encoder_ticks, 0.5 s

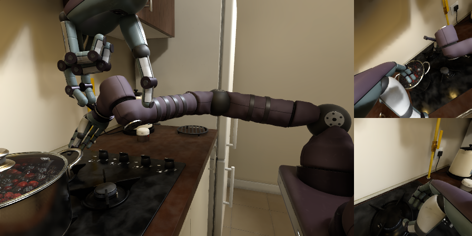R joints 3 80 66 69 -130 82 132, 821 84 93, 46 33 -82, 60 -80 1, 40, tips 15 15 140, 21 70 141, 4 70 140, -12 67 136, -27 72 121. L joints -6 -11 4 111 -29 48 16, 507 301 283, 0 0 -100, -100 0 0, 85, tips 16 8 140, 24 -92 141, 6 -92 141, -9 -33 70, -22 -32 62. Torso joints 500. Camera 336 550 314, 29 -93 -21, -95 -30 0
2077,2960,2799,2838,568,2977,3548,40,15,15,140,21,70,141,4,70,140,-12,67,136,-27,72,121,1978,1925,2088,3308,1718,2594,2235,85,16,8,140,24,-92,141,6,-92,141,-9,-33,70,-22,-32,62,500

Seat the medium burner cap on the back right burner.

2199,2833,2855,3048,649,3065,3389,83,15,-7,139,21,91,140,4,91,141,-13,93,136,-27,94,120,1978,1925,2088,3309,1717,2592,2236,85,15,8,140,24,-93,141,6,-93,141,-9,-33,70,-22,-32,63,500
